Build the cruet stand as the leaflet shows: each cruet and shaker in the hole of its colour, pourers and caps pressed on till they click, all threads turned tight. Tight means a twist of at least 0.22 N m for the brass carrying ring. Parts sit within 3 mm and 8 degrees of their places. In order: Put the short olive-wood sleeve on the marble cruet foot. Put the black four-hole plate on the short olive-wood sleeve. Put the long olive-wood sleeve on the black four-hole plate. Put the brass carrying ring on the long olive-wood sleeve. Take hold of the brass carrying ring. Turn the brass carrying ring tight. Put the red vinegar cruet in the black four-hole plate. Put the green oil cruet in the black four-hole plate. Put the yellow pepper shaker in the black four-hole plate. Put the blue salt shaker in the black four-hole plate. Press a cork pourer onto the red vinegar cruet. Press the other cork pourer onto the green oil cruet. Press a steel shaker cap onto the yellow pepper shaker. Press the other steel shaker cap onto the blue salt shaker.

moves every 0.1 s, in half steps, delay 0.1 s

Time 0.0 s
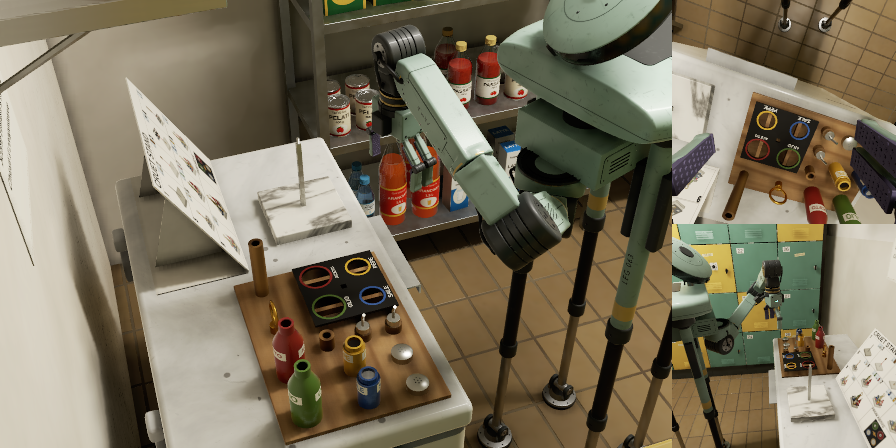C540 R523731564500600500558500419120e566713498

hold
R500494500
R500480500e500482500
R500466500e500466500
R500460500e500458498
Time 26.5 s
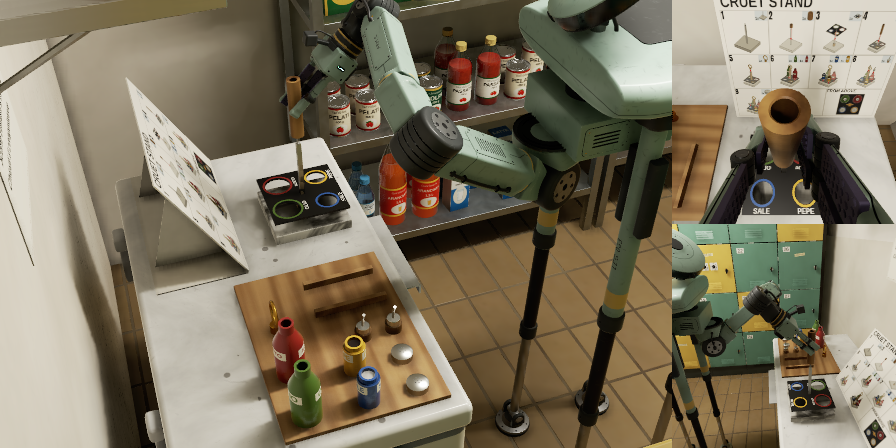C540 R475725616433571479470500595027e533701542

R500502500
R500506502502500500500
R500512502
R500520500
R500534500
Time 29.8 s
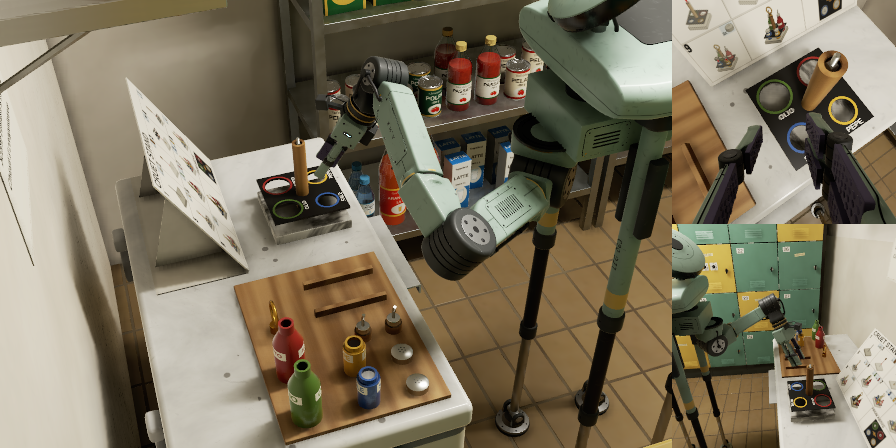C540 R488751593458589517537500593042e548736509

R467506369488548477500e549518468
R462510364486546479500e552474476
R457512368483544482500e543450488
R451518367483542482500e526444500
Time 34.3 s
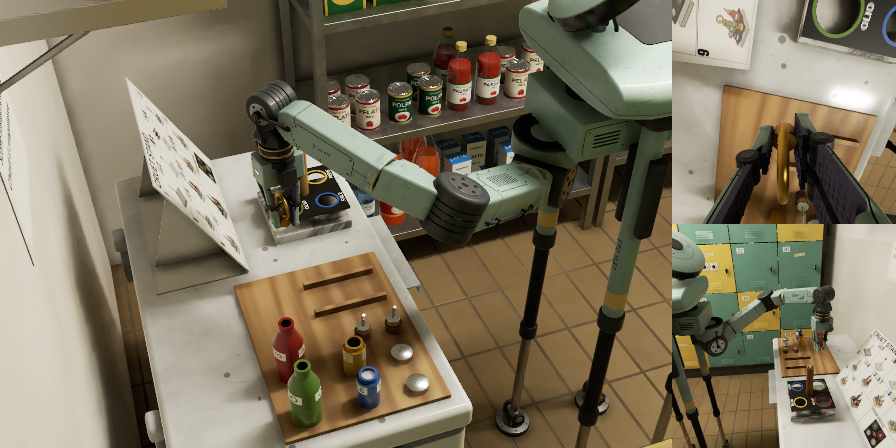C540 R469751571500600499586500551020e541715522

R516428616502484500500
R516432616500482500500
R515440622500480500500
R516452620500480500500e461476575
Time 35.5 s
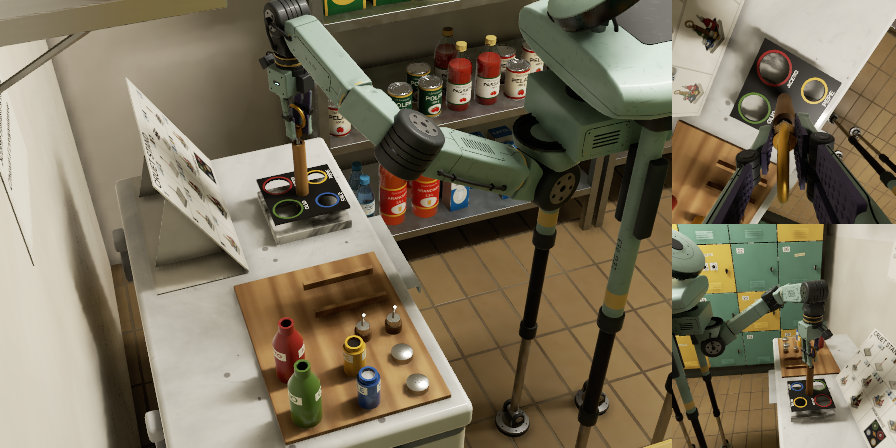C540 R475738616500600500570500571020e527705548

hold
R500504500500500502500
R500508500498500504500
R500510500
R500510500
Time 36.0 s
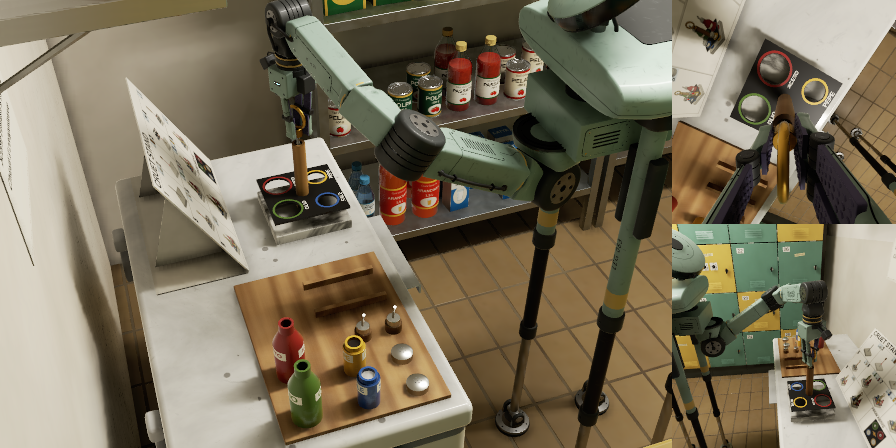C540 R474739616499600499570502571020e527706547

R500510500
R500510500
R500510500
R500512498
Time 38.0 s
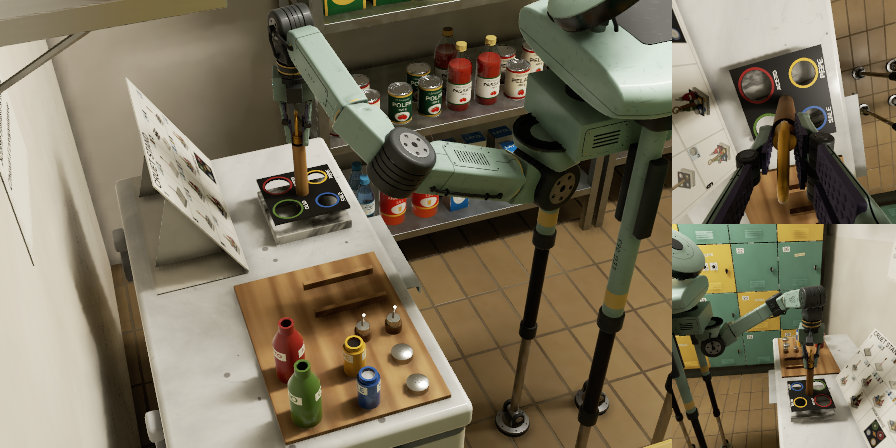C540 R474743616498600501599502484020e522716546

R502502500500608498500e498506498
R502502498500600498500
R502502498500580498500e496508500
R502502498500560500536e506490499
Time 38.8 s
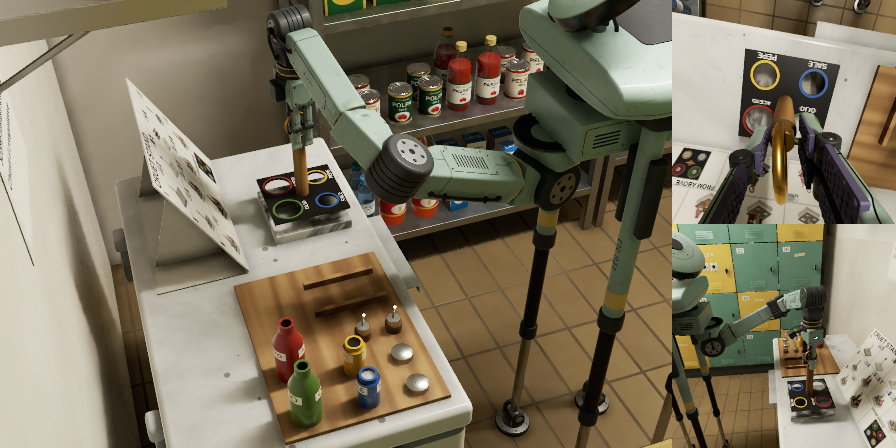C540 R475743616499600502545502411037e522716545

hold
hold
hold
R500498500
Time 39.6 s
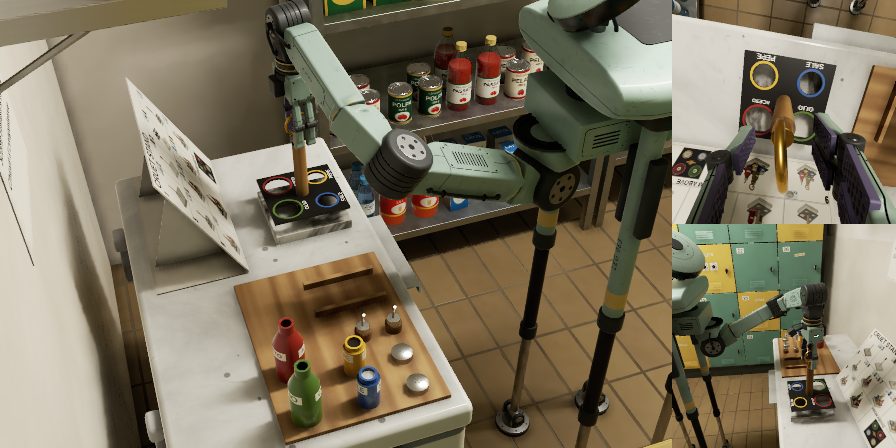C540 R476739616500600500544500410056e522714547

R533480487
R536492481500498500500
R533500473500496500500
R525500466500494500500
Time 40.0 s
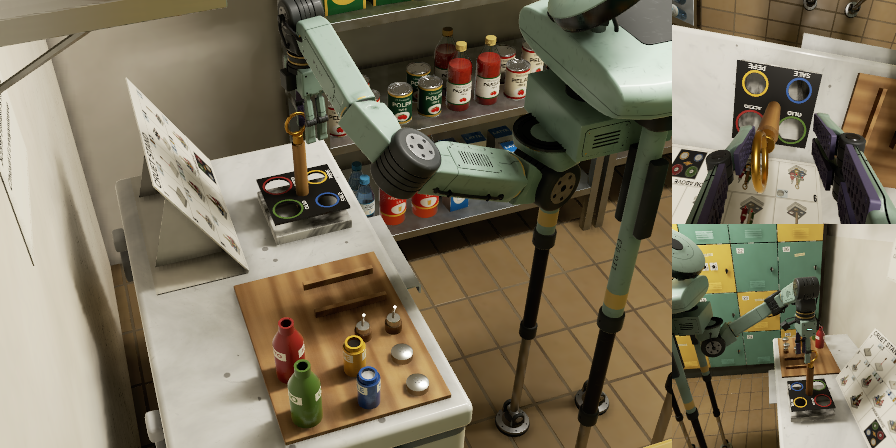C540 R482736612500600500546500411057e526712542

R513500461500490498500
R500500460500488498500
R483502466500486498500
R472502479500484500500
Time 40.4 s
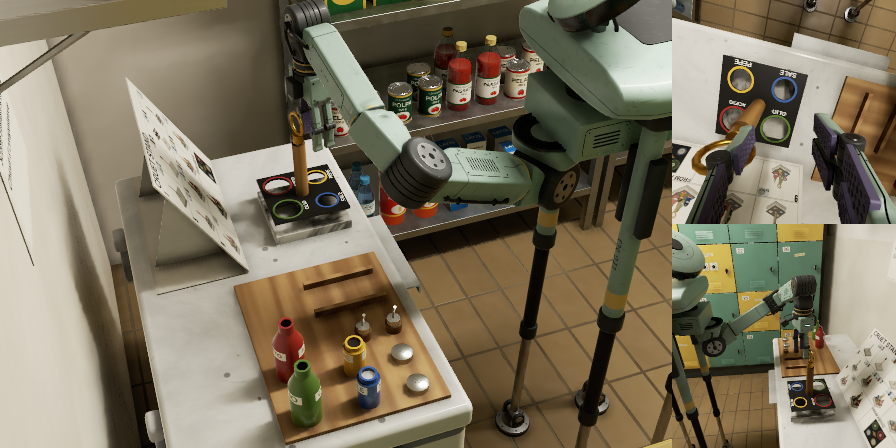C540 R483736605500600500552500415056e529713537

R464500495498480500500
R465500511500478500500
R471500528500476500500
R482502541500474500500
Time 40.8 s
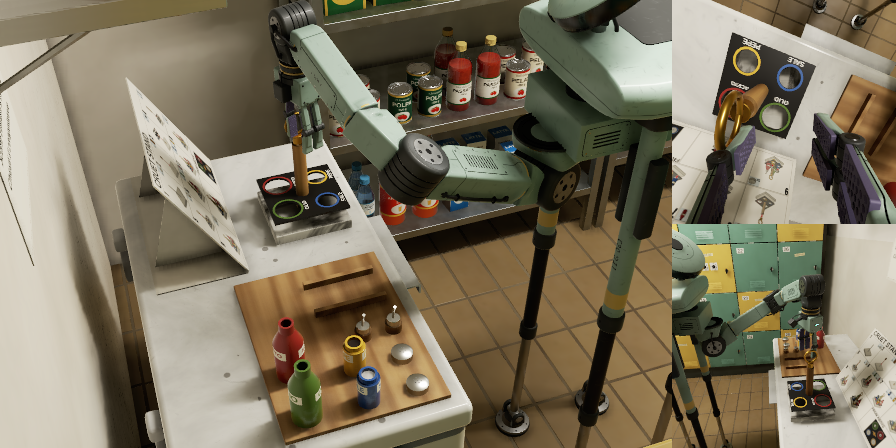C540 R476737606501600500565500424055e527712541

R500500548500472502500
R516500546500472502500
R533500539500470500500
R544500528500468500500e514476499
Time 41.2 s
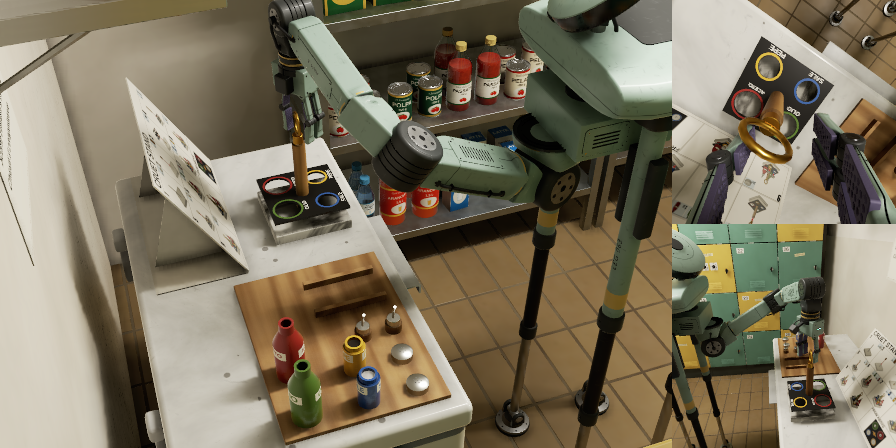C540 R479737615500600500580500439056e526709546

R547500512500468500500
R543500494500466500500
R534500481500466498500
R523500472500464498500e517504471
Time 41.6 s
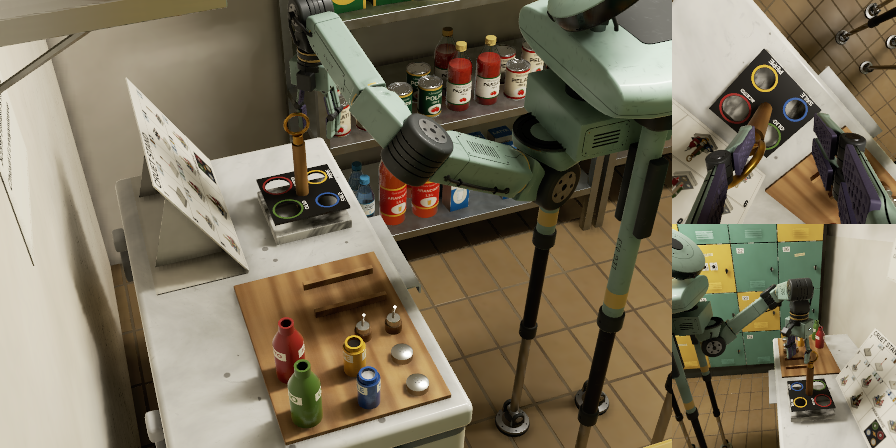C540 R487737615500600500592500461056e531704542

R503500470500462500500e506516476
R484500473500460500500e503512486
R471500483500460500500
R464500497500460500500
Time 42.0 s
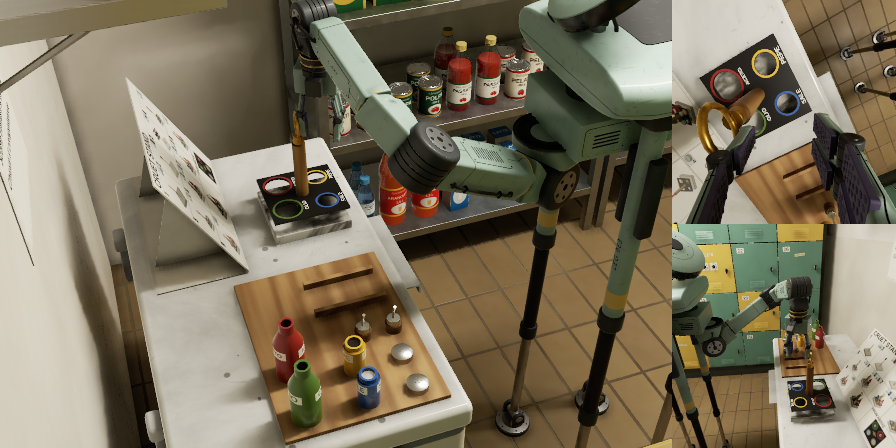C540 R485737610500600500599500488056e532706539

R461500515500460500500
R463502527500462500500e479498534
R478502522500476500500e480504524
hold
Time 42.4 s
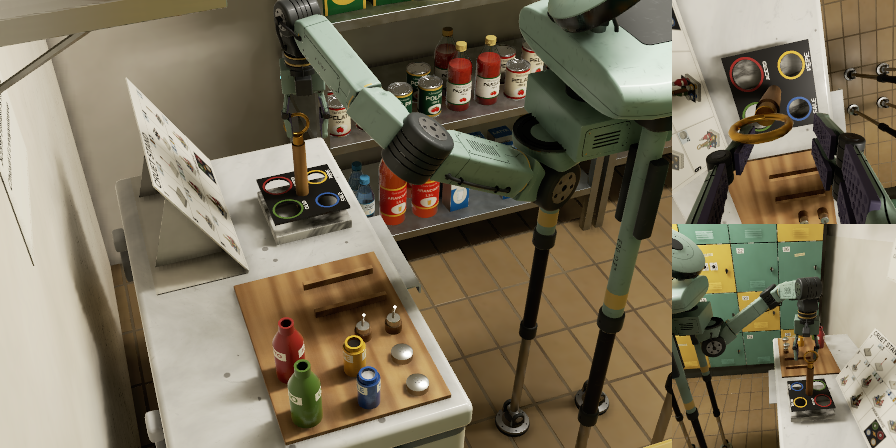C540 R479737614501600500599499513056e529705545

hold
R500500500
R498500504500498500500
R496500522500484500500
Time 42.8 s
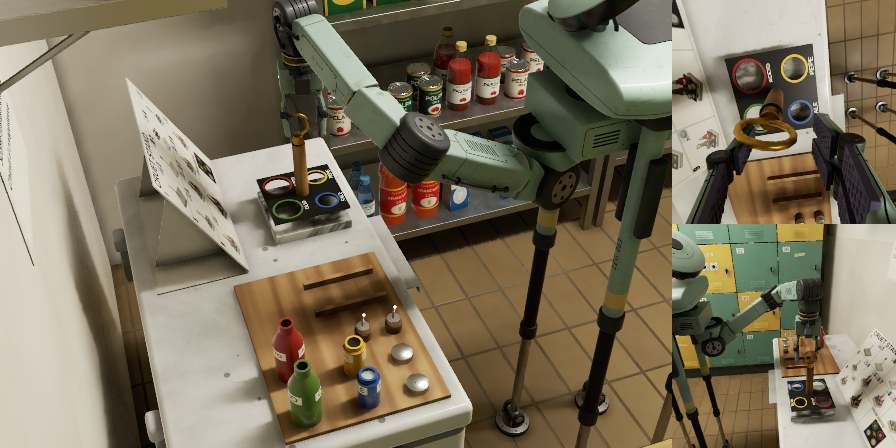C540 R478737614501600500599500514056e528705545

R494500544500470502500e483500533
R503500553500462502500e477508536
R516500548500460500500e486502527
R527500533500460500500e497496512
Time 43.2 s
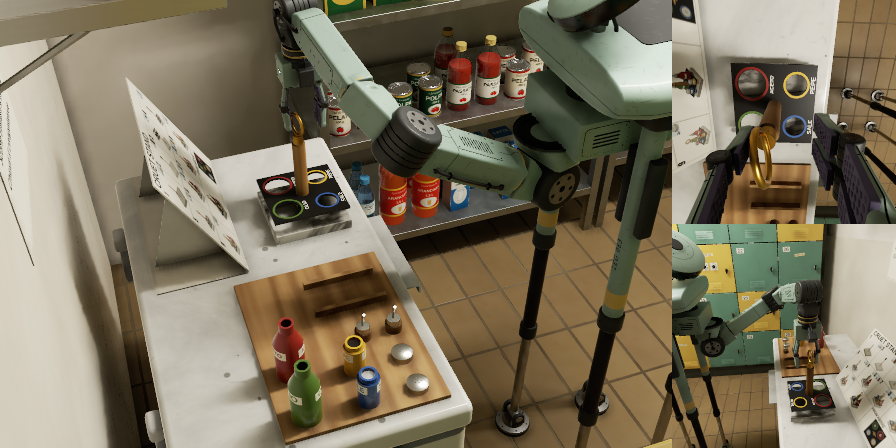C540 R479737623500600500592500539056e525705551

R534498521500460500500e496506500
R536498503500460500500e503506486
R527500486500462500500
R515500471500462500500
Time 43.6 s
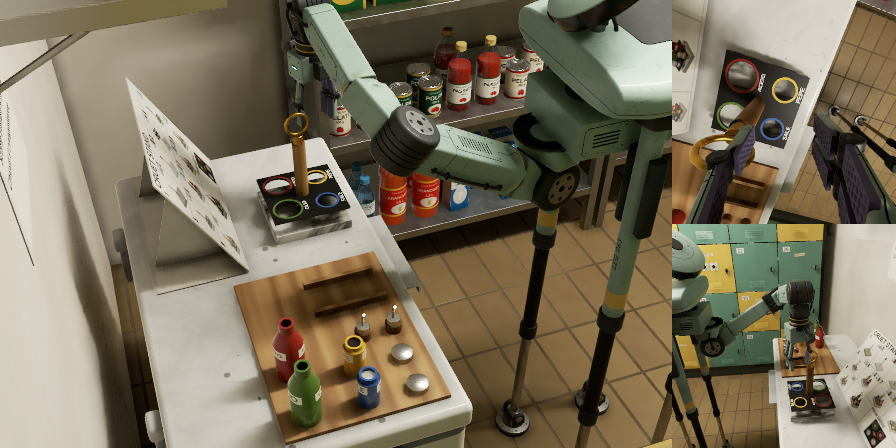C540 R485737625500600500578500563056e526705550

R499500466500462500500
R479500468500462500500
R464502475500464500500e496508496
R455502486500466500500e479522510
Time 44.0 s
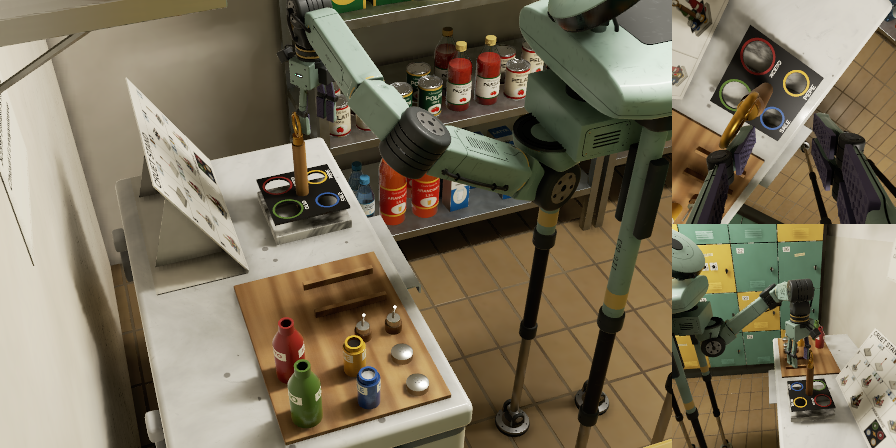C540 R482737619499600500558501582056e528704546

R450502500500466498500e476516524
R454502518500468500500e481502536
R461502533500470500500
R476502542500472502500
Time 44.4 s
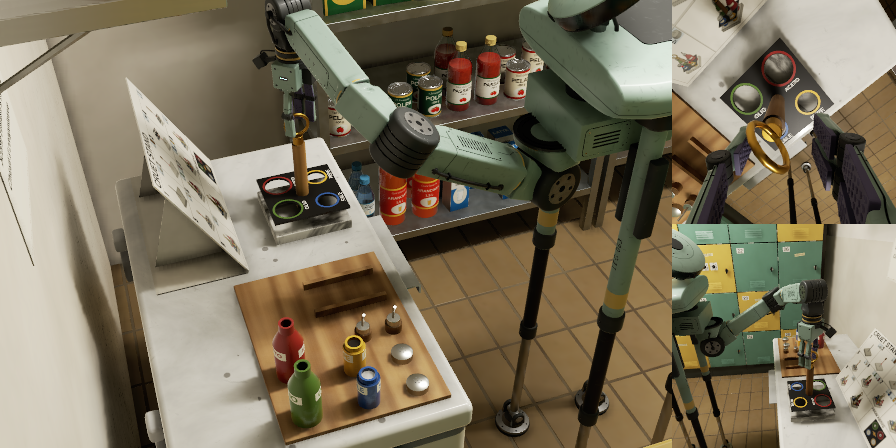C540 R473737621501600500537500593056e524706553

R492500545500474502500
R511500539500476502500
R525498532502478500500e495502510
R533500515500480500500e495512492
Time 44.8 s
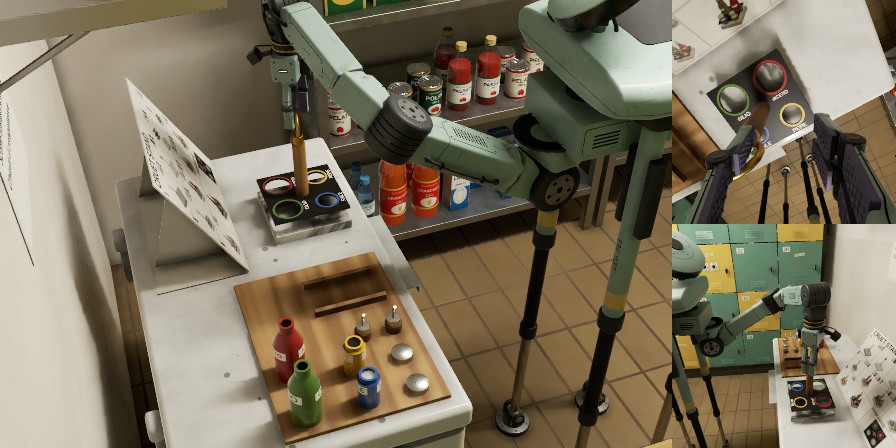C540 R474737629500600500519500598056e522705559

R534500497500482500500e502508478
R532500481500484500500e513500467
R523500468500486500500
R506500460500488500500
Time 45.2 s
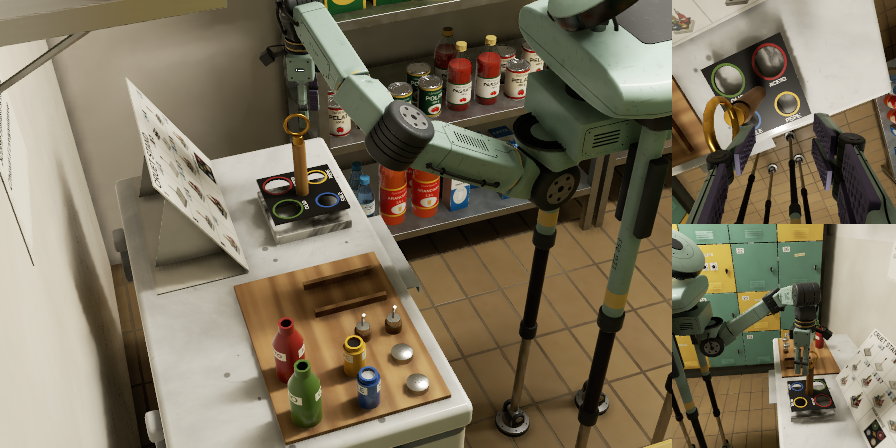C540 R480737626500600500508500600056e524706553

R490500459500492500500
R475500466500494500500
R466500475
R461502493
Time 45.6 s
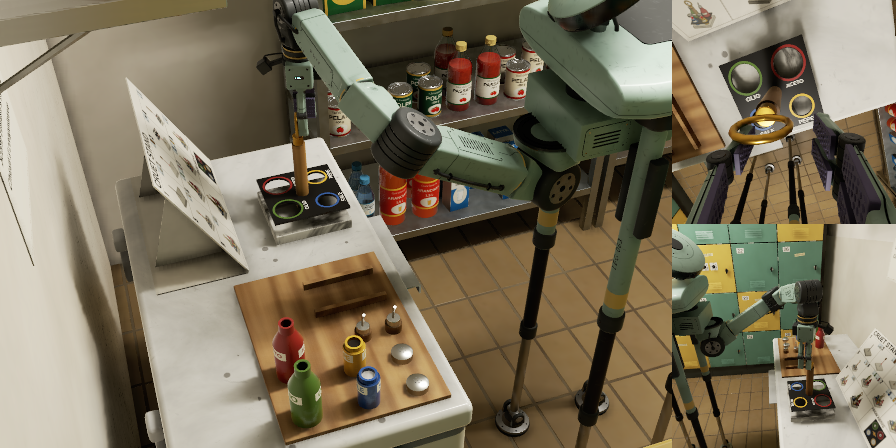C540 R476737619500600500503500600056e525706550

R461502509
R469502515
R483502513
R499510494
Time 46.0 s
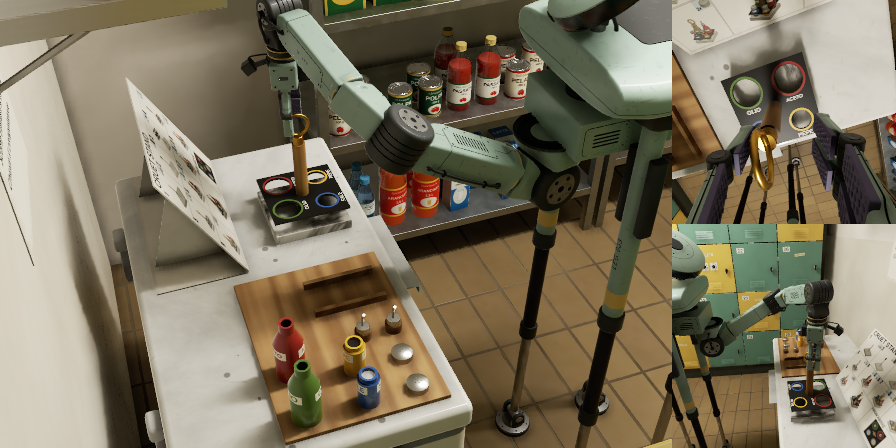C540 R470737621500600500503500600056e522707555

R512520475500500500484
R521524468
R524522476
R517518489
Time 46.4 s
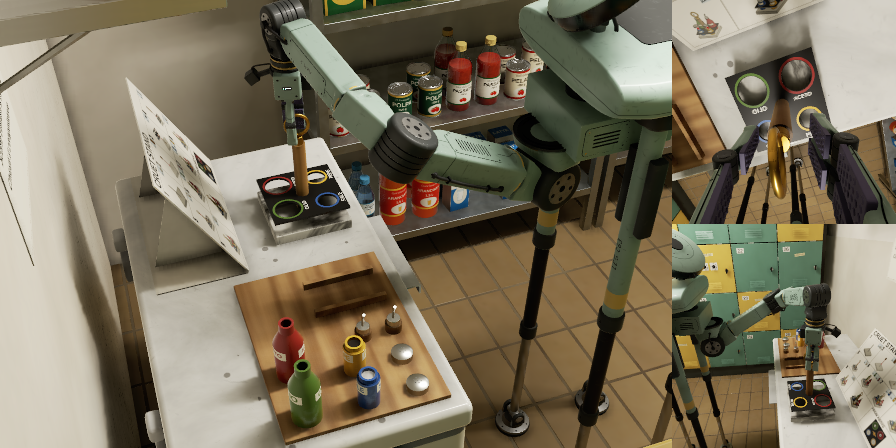C540 R474742616500600500503500600041e525708548

R506512497500500500469
R500506500
R500502500
hold
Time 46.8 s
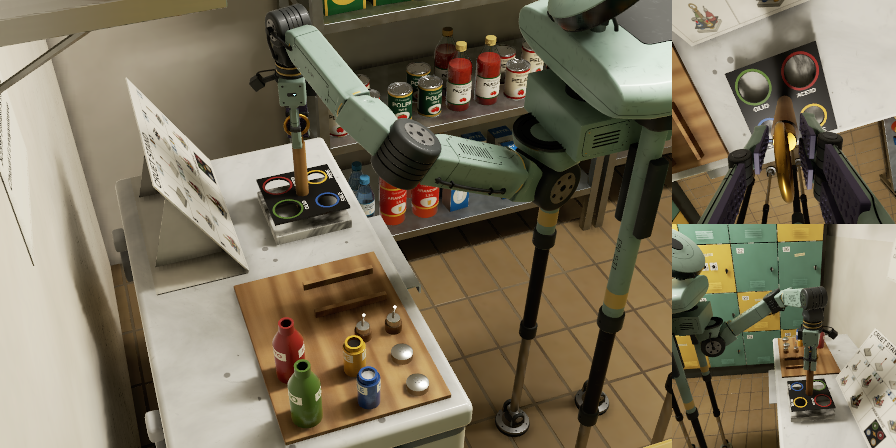C540 R475744616500600500503500600022e525709546

hold
hold
hold
hold
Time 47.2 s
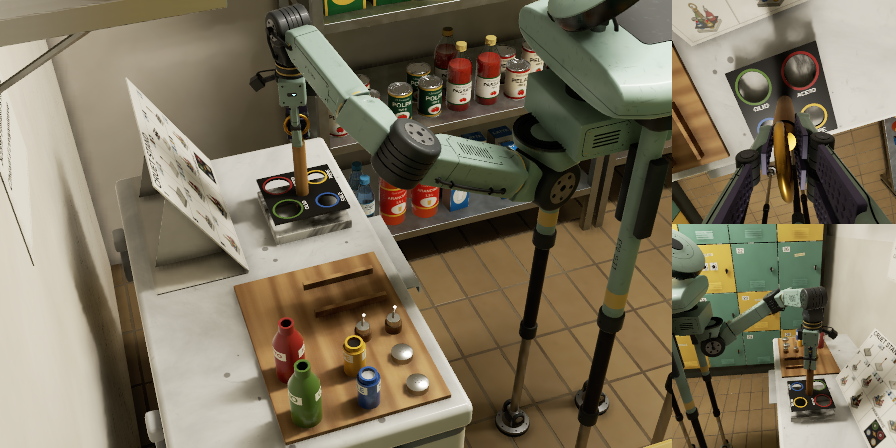C540 R475744616500600499503501600020e525709546

hold
hold
R500500500500522500500
R500500500502546500500
R500500500502572500500
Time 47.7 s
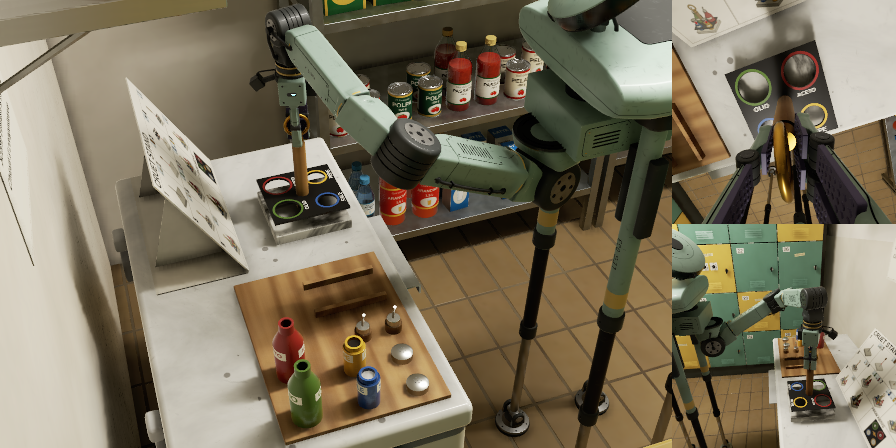C540 R475744616500600499513501599020e524710546

R500500500500588500500
R500500500500598500500
R500500500500596500500
R500500500500584498500
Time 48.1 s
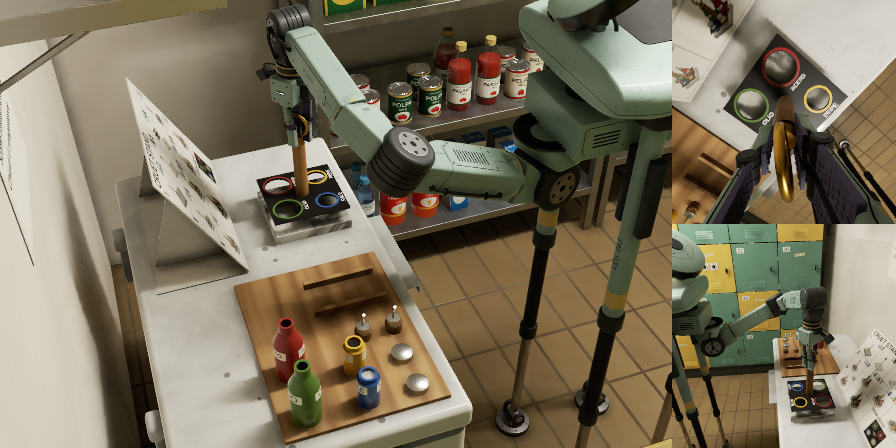C540 R474744616499600499569501572020e522715546

R500500500500572498500e500502500
R500500500500560498500
R502500500502550500500
R502500498502540500500
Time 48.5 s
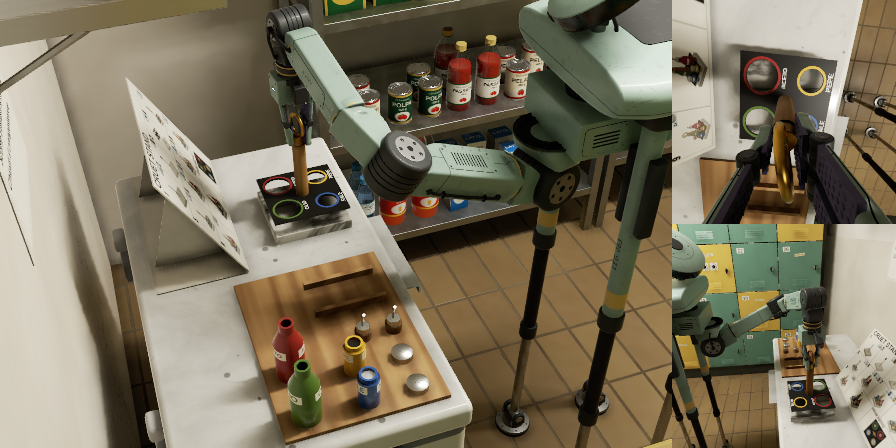C540 R474744616499600499595501531020e521716546

R502500498500536498500
R500500498498530498500
R500500500500526498500
R500500498500518500500
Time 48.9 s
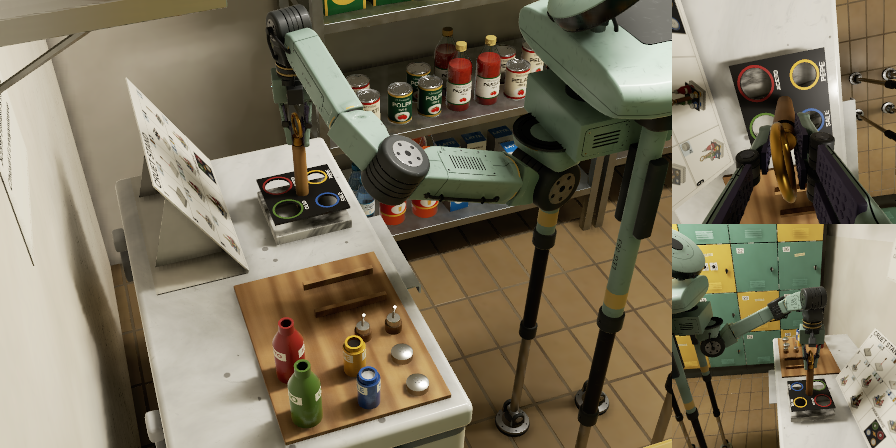C540 R474744616500600500600500507020e520718547

R500500498500510500500e504494498
R500500498500506500500e506490497
R500500498500506500500
R500500498500506500500
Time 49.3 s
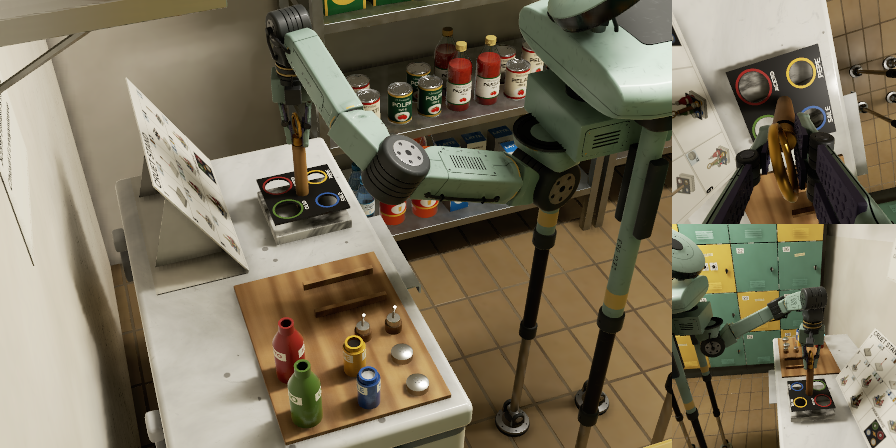C540 R474744616500600500600500500020e521717546

R500500498498506500500
hold
hold
R500500498500502500530
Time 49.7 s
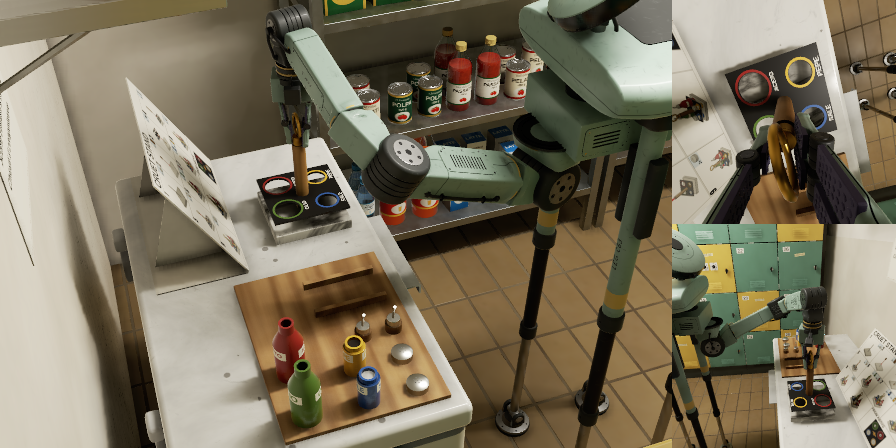C540 R474744616500600500600500498020e521717546

hold
hold
hold
hold
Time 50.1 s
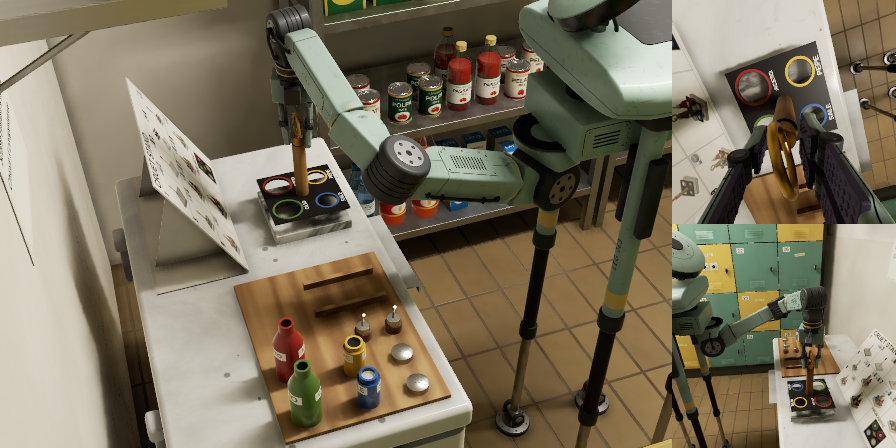C540 R474744616500600500600500497039e521717546

hold
R500496500
R502480500500496500500
R505462492500490500495
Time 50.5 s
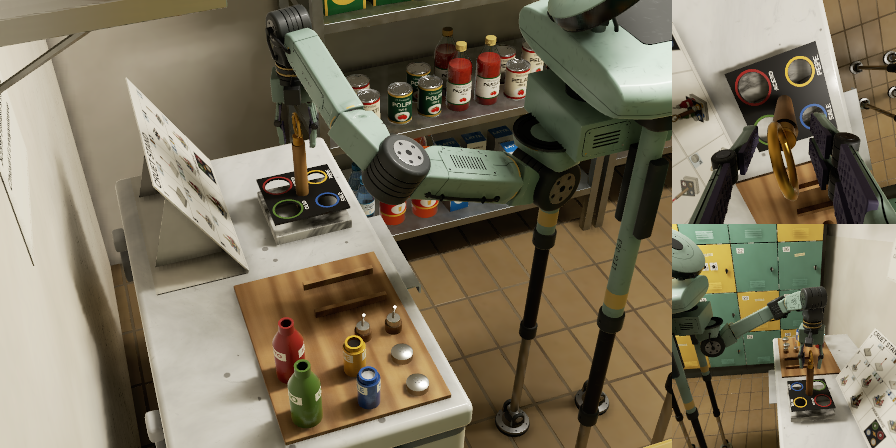C540 R474743616500600500600500497050e521716547

R511452463500472500500
R516454429500452500500
R517468397500442500500
R515484379500438500500
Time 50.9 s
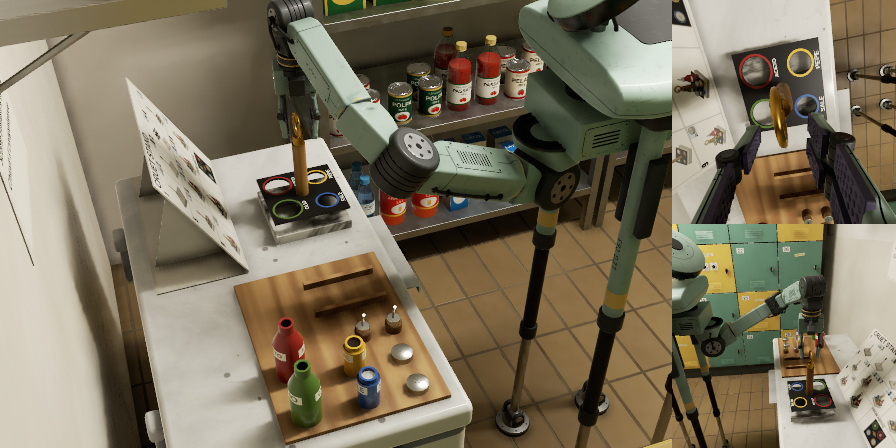C540 R477734606499600500597501522045e529711539

R507496370500440500500
R500500367500440498500
R494504367500444498500
R490508367500444498500
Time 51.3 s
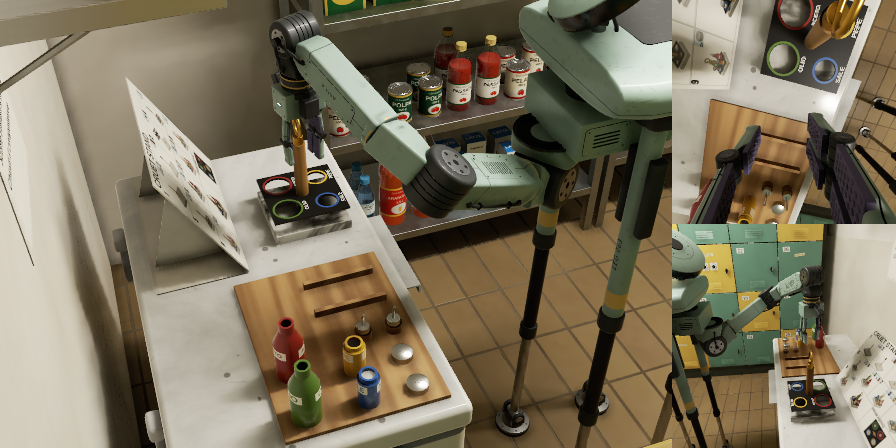C540 R478733579499600501579500562045e542711524

R488510366500446500500
R488512366498448500500
R486514366498448500500
R484514368498448500500
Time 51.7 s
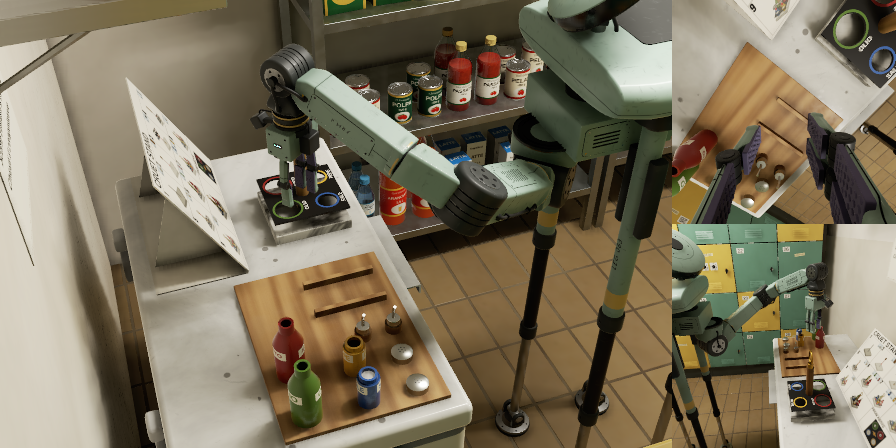C540 R476735550500600501549499587045e552713516

R483518370498448500500
R484522366498446500500
R486526368498444500500
R485532372498444500500
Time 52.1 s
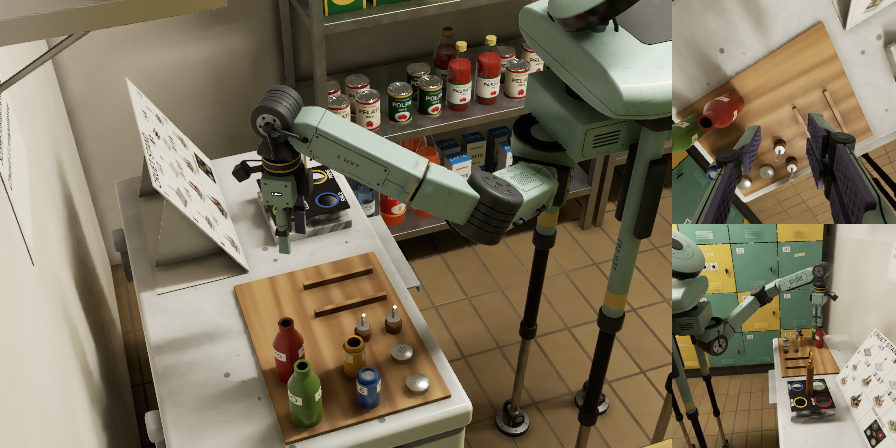C540 R473739523500600501513499599045e555714513

R490542389498446500500
R494550413498452500500
R497550446498466502500
R498542476498480502500
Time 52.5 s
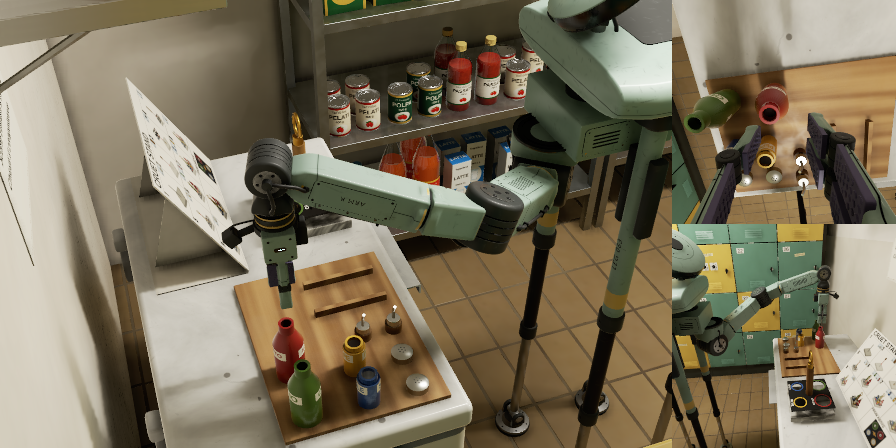C540 R472748501501600501475499597045e556719510

R500522496
R500508502
hold
hold
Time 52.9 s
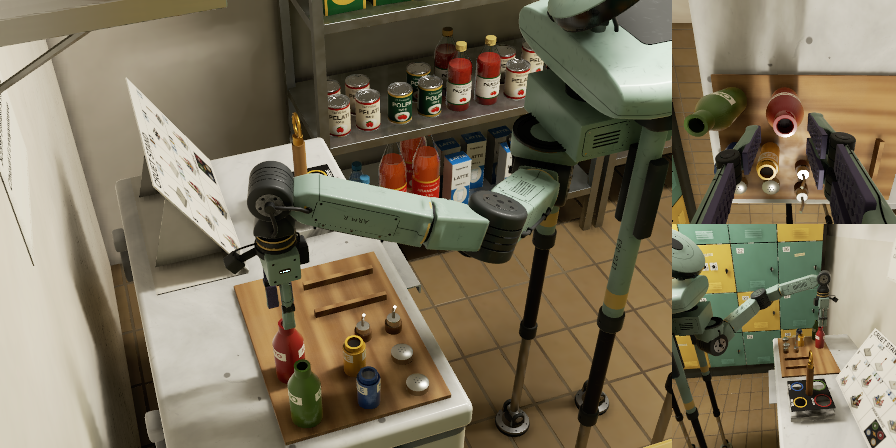C540 R472752500500600500470500595045e557720509

R500514502
R500526502
R500534502
R498534500
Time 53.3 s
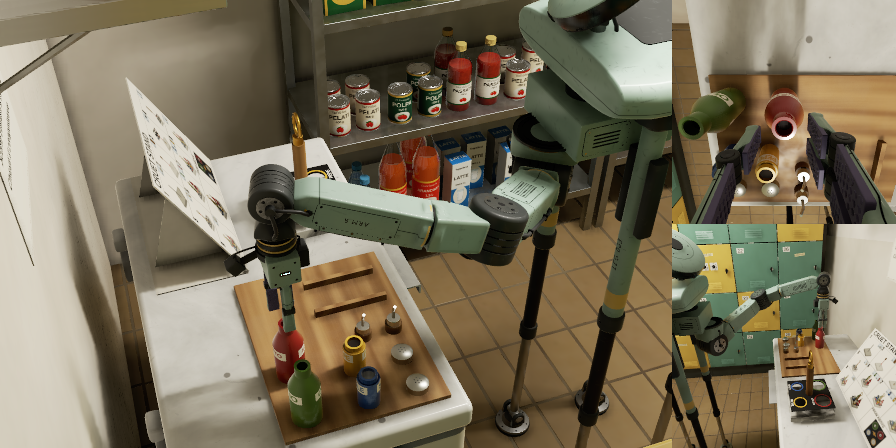C540 R472756500500600500470500596045e557722508

R500528500
R500520500500500500469
R500510500
hold
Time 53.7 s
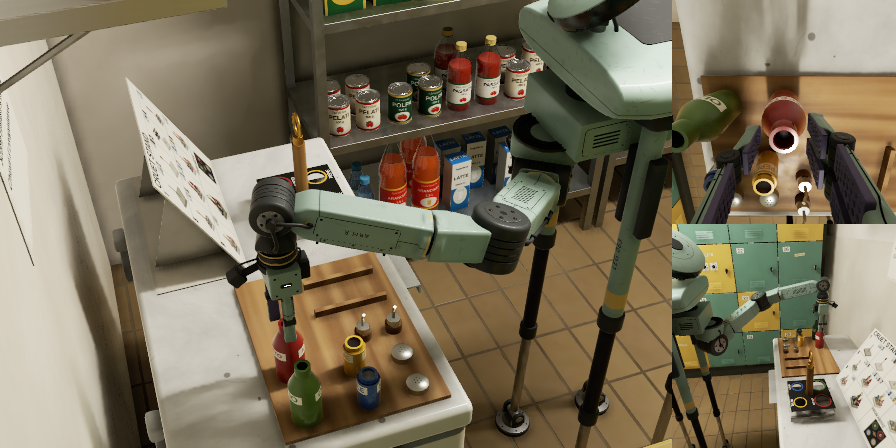C540 R471761500500600500470500595043e558724507

hold
hold
hold
hold
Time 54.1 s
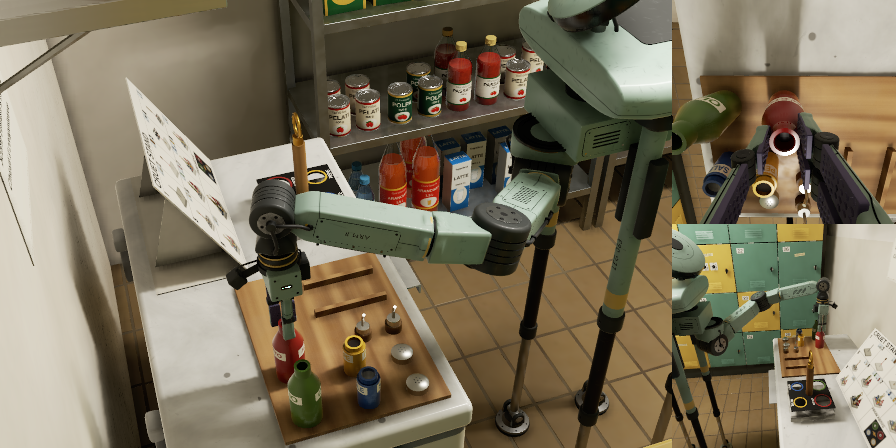C540 R471761500500600500470500595026e558724507

hold
R500496500
R500484502
R499470506
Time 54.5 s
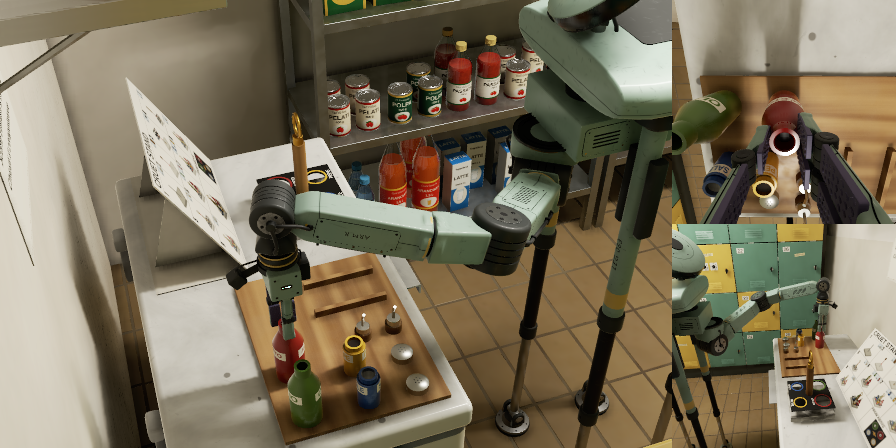C540 R471761500500600500470500595025e558724507

R500454528
R499444552
R494448586
R488458609
